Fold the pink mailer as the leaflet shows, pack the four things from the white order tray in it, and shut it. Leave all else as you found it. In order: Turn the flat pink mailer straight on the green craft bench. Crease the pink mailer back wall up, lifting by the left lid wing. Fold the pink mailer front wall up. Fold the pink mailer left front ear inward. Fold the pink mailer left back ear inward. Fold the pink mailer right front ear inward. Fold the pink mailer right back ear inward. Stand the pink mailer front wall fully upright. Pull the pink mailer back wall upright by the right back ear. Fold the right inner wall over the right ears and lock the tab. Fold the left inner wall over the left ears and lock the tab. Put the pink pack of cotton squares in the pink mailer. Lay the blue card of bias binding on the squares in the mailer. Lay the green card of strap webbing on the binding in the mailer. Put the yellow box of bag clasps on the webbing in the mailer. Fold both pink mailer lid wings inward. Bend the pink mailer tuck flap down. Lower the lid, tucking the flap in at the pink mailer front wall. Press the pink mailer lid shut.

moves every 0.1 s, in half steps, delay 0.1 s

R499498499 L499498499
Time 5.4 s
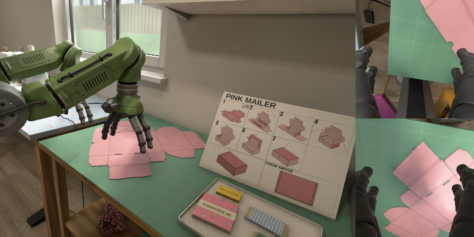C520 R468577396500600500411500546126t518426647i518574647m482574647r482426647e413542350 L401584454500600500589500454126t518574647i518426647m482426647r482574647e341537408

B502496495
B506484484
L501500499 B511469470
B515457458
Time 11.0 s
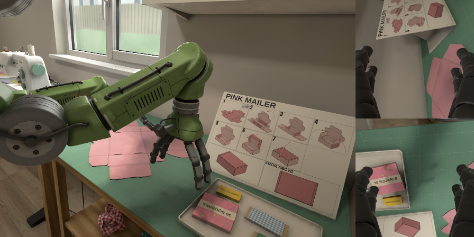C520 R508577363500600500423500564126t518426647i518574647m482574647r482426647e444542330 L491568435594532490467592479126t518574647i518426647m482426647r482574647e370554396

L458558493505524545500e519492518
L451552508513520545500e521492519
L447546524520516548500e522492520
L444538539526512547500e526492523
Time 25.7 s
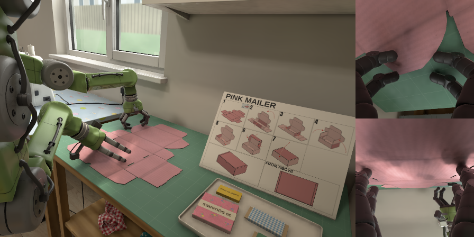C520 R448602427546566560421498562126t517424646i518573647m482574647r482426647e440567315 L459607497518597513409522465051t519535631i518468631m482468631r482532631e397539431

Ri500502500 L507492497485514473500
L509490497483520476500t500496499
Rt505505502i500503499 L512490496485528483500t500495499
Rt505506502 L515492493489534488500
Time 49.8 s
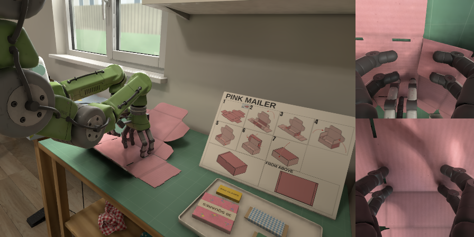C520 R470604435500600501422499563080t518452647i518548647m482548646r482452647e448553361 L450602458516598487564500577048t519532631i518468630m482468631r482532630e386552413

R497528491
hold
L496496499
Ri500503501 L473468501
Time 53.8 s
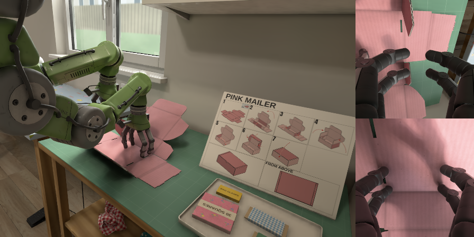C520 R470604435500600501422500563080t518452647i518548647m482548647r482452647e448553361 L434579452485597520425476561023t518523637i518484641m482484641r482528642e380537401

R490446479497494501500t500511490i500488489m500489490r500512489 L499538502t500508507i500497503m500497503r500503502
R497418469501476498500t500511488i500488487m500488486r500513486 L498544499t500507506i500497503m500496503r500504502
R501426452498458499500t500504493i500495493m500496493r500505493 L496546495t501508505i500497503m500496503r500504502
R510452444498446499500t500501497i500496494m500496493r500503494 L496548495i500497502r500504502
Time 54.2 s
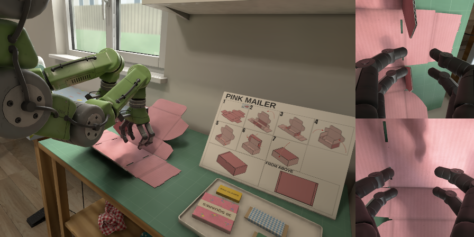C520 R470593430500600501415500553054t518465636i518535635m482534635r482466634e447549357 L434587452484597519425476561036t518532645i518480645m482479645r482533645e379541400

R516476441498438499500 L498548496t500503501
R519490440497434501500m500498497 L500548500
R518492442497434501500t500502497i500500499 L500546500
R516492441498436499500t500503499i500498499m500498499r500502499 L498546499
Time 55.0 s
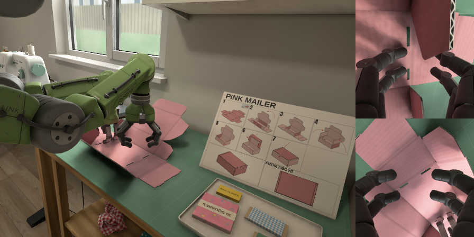C520 R476587403500600501409501459048t518468631i518532631m482532630r482468631e442544336 L434604452486597520425476561037t518536646i518483643m482481645r482536647e377548399

R481536426497440501500 Li500492503m500492503
R468550427497446501500 L488524499i500490503m500490503
R464552432498454499500 Li500487503m500489503
R475534459498472499500 Lm500487503
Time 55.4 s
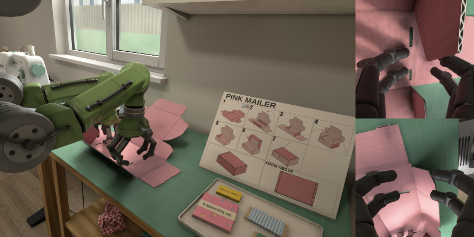C520 R472595389500600500430500429048t518468631i518532631m482532630r482468630e434546320 L434605451486597520424477561036t518536646i518484642m482482644r482536647e377548399

R490512486
hold
hold
hold
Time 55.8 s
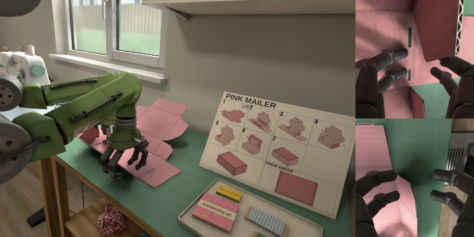C520 R470598385500600500436500423048t518468631i518532631m482532630r482468630e433546318 L434605452486597520424477561038t518536646i518482642m482480643r482536647e377548399

hold
R499500504
hold
hold
hold
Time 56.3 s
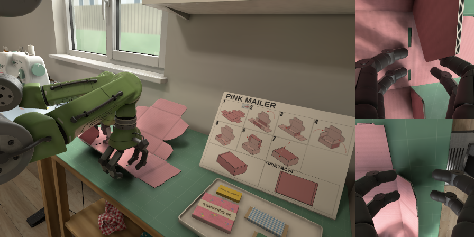C520 R470598385500600500436500423048t518468631i518532631m482532630r482468630e433546319 L434605452486597520424477561038t518536646i518482642m482480643r482536647e377548399

R515532527
R532556552
R549524566
R557478566503500502500
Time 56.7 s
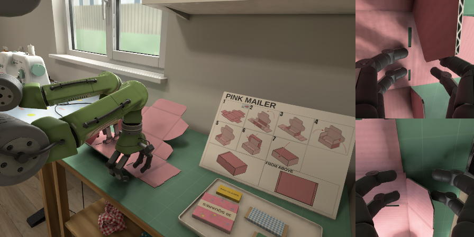C520 R476605394500600499436499423048t518468631i518532631m482532630r482468630e438549328 L434605452486597520424477561038t518536646i518482642m482480643r482536647e377548399

R547468566507500507500
R529482564512500511500
R509490557514500512500m500498500
R492492550513500514500m500497500
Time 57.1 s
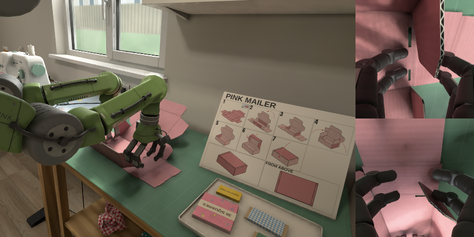C520 R482600407493600506436500423048t518468631i518532631m482534631r482468630e445548339 L434605452486597520424477561038t518536646i518482642m482480643r482536647e377548399

R477492540513500514500
R466490532511500512500m500497499
R458490522m500497499
R457492514
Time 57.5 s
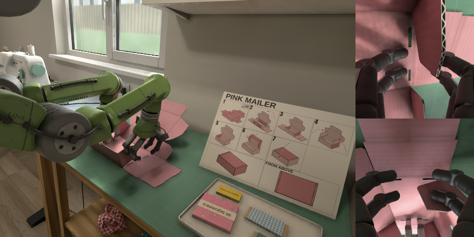C520 R476598414485598513436500423048t518468631i518532631m482531630r482468630e446549341 L434605452486597520425477561038t518536646i518482642m482480643r482536647e377548399

R455496508
R454502503502502501500
R458506498m500501500
R463510494
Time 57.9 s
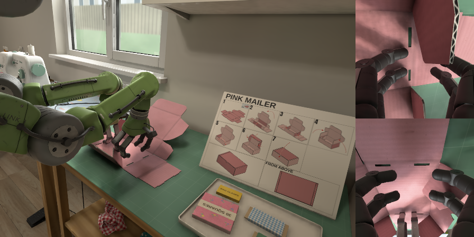C520 R466598415485598514436501423049t518468631i518532631m482530630r482468630e443550338 L434605452486597520424477561038t518536646i518482642m482480643r482536647e377548399

R468512493m500502500
R474512492
R485508494m500502501
R499500497m500502501
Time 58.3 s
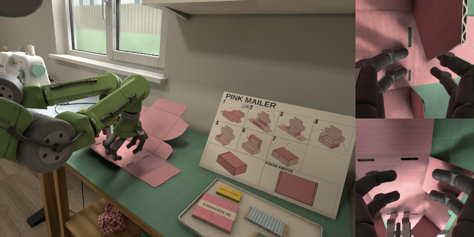C520 R461600413485598514436500423049t518468631i518532631m482531630r482468630e441551335 L434605452486597520424477561038t518536646i518482642m482480643r482536647e377548399

R537480499
R575462493497500498500m500502500
R591464473491500492500m500501500
R591478456487500486500
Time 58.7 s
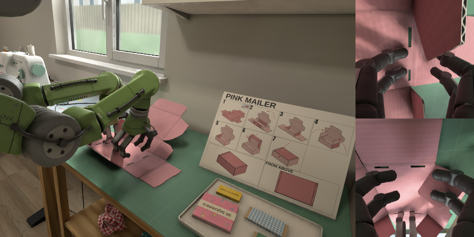C520 R474594410487598511436500423049t518468631i518532631m482533631r482468630e444548338 L434605452486597520424477561038t518536646i518482642m482480643r482536647e377548399

R593494453484500481500m500499500
R595508464483500479500
R589526498487500484500
R582542532492500490500
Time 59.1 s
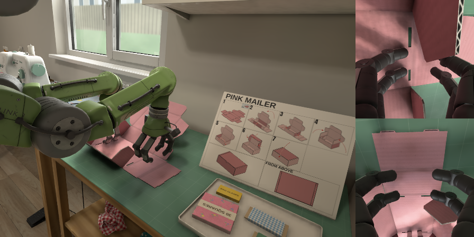C520 R494596403498600501436500424048t518468631i518532631m482532631r482468630e449545342 L434605452486597520424477561038t518536646i518482642m482480643r482536647e377548399

R572550557
R558552571e549494566
R510540577e526496557 Le498504499
R466522571
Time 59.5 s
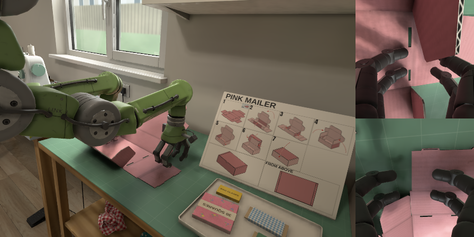C520 R505606417499600499436499424048t518468631i518532631m482532631r482468630e459545356 L434605452486597520425477561038t518536646i518482641m482480643r482536647e377548399

R452490528
R458462483
R462464464505500503500
R462476467506500509500r500501500
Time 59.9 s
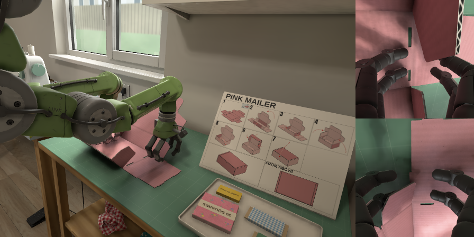C520 R496601417500600501435501424048t518468631i518532631m482532631r482467631e454545352 L434605452486597520425477561038t518536646i518482641m482480643r482536647e377548399

R461484478508498510500r500502500
R464486489508500510500
R464488499506500512500
R466488511508500513500r500503499
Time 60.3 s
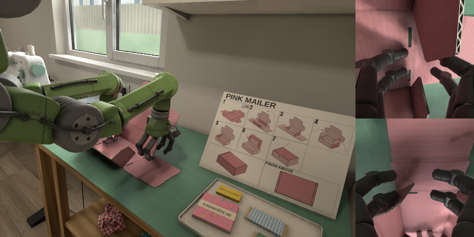C520 R488598414492599507436500424048t518468631i518532631m482532631r482467631e450546346 L434605452486597520425477561038t518536646i518482641m482480643r482536647e377548399

R469490520509498511500
R472492527508500510500
R476496532504500508500r500502499
R480498532504500505500
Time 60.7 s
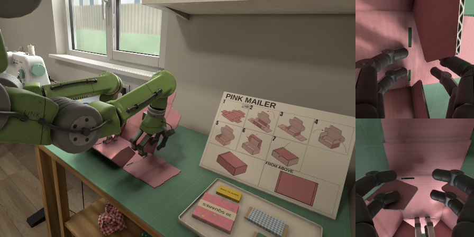C520 R481597420485598512436500423048t518468631i518532631m482532631r482469630e450547348 L434605452486597520425477561038t518536646i518482641m482480643r482536647e377548399

R483500535
R486504534
R491508535
R493512534r500499500
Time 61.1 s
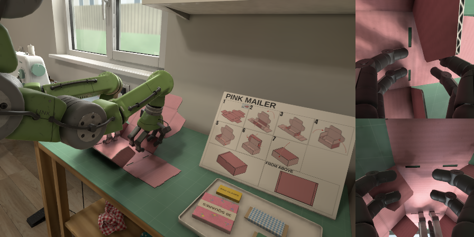C520 R479597426484598513436500424049t518468631i518532631m482532631r482470630e451547352 L434605452486597520425477561038t518536646i518482641m482480643r482536647e377548399

R495514533
R495516528r500498501
R499518523
R502516518
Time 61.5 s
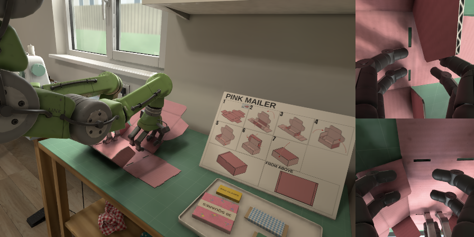C520 R478601433484598513436500423049t518468631i518532631m482532631r482469630e453547357 L434605452486597520425477561038t518536646i518482641m482480643r482536647e377548399

R500510510
R499504504
Rr500499500
R499500502
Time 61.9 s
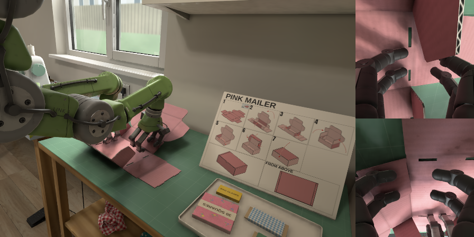C520 R479602434484598513436500423049t518468631i518532631m482532631r482468631e453547358 L434605452486597520424477561038t518536646i518482641m482480643r482536647e377548399

hold
hold
R504470473
R512440447
R521428437497498498500 L489524498
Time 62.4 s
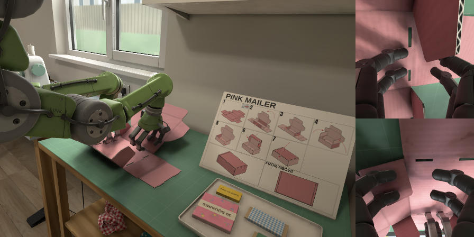C520 R480594427485598514436501423049t518468631i518532631m482532631r482468631e452546354 L434605452486597520425477561038t518536646i518482641m482480643r482536647e377548399

R525432439495498494500
R497440444497500486500
R462450449500502478500
R429468458503502475500
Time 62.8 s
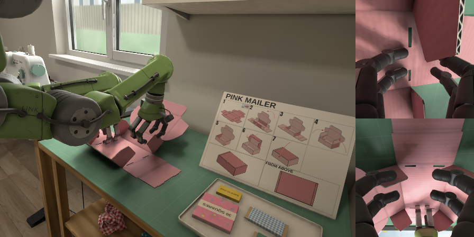C520 R478582415497599515436509424049t518468631i518532631m482532631r482468631e447543344 L434605452486597520424477561038t518536646i518482641m482480643r482536647e377548399

R412488469503502478500
R406508474502502482500
R407526477499500487500
R410540482498500489500e482512451
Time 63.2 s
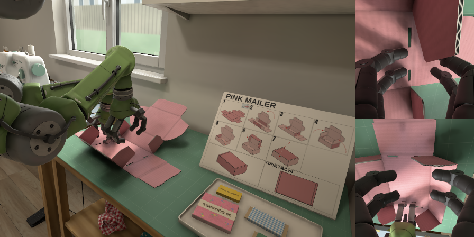C520 R461584410509598516437518425049t518468631i518532631m482532631r482468631e438547330 L434605452486597520424477561038t518536646i518482641m482480643r482536647e377548399

R420550489500500490500
R444570500499500494500e498510479 Le498514499
R470578511
R496544519
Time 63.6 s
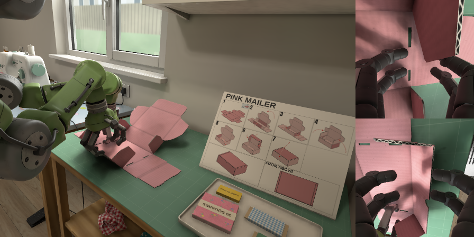C520 R448597409514598515437521425049t518468631i518532631m482532631r482468631e437550325 L434605452486597520424477561038t518536646i518482641m482480643r482536647e377549399

R513498523
R521478526
R524476529
R526480533
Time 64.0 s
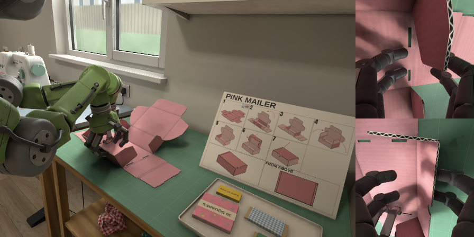C520 R452595415513598516437521425049t518468631i518533631m482532631r482468631e437549330 L434605452486597520424477561038t518536646i518482641m482480643r482536647e377549399

R524488531
R515494520i500499500
Rm500499499
hold
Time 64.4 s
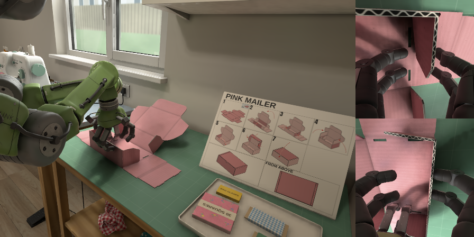C520 R455593419513598516437520425049t518468631i518533631m482533631r482468631e438549335 L434605452486597520424477561038t518536646i518482641m482480643r482536647e377549399

hold
Lt500486501i500502502m500501502
R501500503i500498499 Lt500483499i500504502m500504502
L489524498499500504500t500475492i500505502m500505502
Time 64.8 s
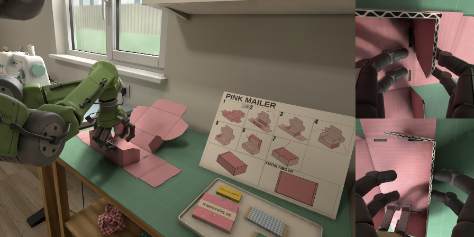C520 R455593419513598516437521425049t518468631i518533631m482533631r482468631e438549334 L434605451487597520424477561023t518525647i518485641m482483643r482536647e377549399

Lt500475489i500503502
Ri500498500m500499500 Lt500479490i500497503m500498503
Lt500483492i500491504m500490504
Lt500484491i500488504m500487504
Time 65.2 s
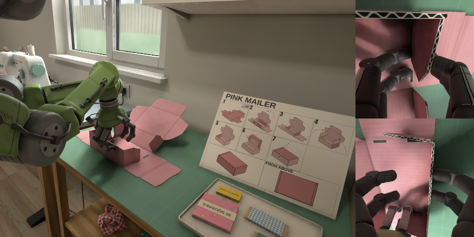C520 R456593419513598516437521425048t518468631i518532631m482532631r482468631e438549335 L434605451486597520425477561000t518503639i518488640m482487642r482536647e377549399

L491518499t500485491i500488504m500487504
Rm500498500 Li500488504m500487504
Ri500499500
hold
hold
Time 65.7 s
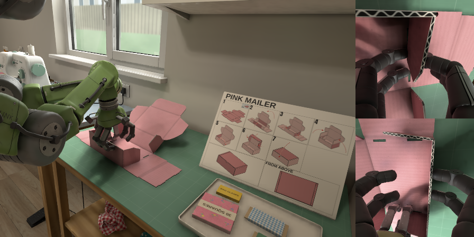C520 R455593419513598516437521425048t518468631i518532631m482532631r482468631e438549335 L433605452486597520425477561000t518498637i518483640m482484642r482536647e377549399

R506462499501510503500e502498511 Le498502499
R513430499501522503500
R527442504500540507500i500500499
R540474506499554512500i500501500m500501500
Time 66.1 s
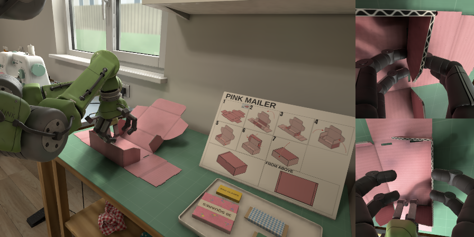C520 R458584419513598514426519436047t518468631i518531630m482531631r482468631e439546338 L433605452486597520425477561000t518498637i518483640m482484642r482536647e377549399

R549490510499562512500
R552492509499564512500
R550492508499564512500
R549492510501566513500
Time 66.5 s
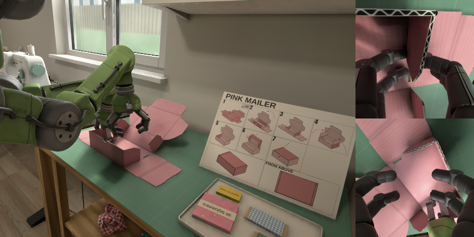C520 R469582420509599509403511477048t518468631i518532631m482532631r482468631e442545345 L433605452486597520425477562000t518498637i518483640m482484642r482536647e377549399

R547496513500564510500
R547500516500564510500
R544506521500564507500
R542510527501564506500
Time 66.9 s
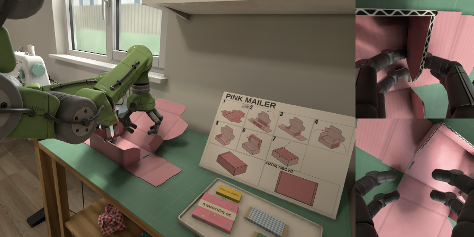C520 R479582424505600505405503530048t518468631i518532631m482532631r482468631e448545353 L433605452486597520425477562000t518498637i518483640m482484642r482536647e377549399

R541516528501564506500
R540526527501560506500
R526548518501540503500
R512562508501518498500
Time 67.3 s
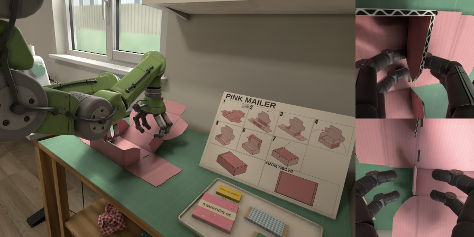C520 R486588429503600503421500561048t518468631i518532631m482532631r482468631e453548360 L434605452486597520425477562000t518498637i518483640m482484642r482536647e377549399

R502546501501506498500
hold
hold
hold
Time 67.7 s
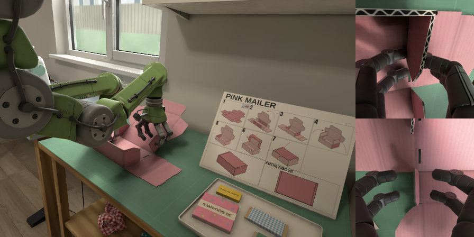C520 R486594429504600503422501563048t518468631i518532631m482532631r482468631e453551360 L434605452486597520425477562000t518498637i518483640m482484642r482536647e377549399

hold
hold
R499500497
hold
R501500498
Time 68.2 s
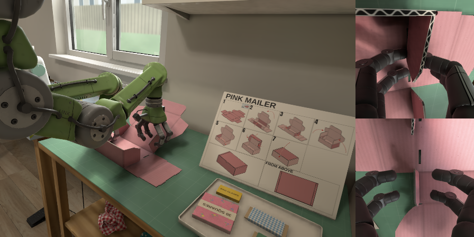C520 R486594429504600504422501563048t518468631i518532631m482532631r482468631e452551359 L434605452486597520425477562000t518498637i518483640m482484642r482536647e377549399

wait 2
Rm500495503r500505503
hold
Rm500494501r500505502
Rm500491498r500509498
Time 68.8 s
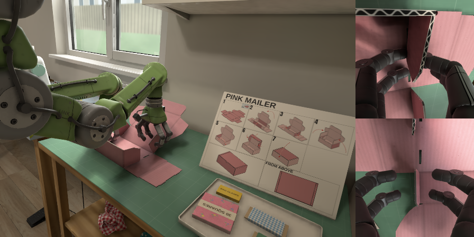C520 R486594429504600504422501563048t518468631i518532631m482527633r482472633e452551359 L434605452486597520425477562000t518498637i518483640m482484642r482536647e377549399

Rm500491498r500509498
Rm500491498r500509498
Rm500492498r500508498
Rm500492498r500508498
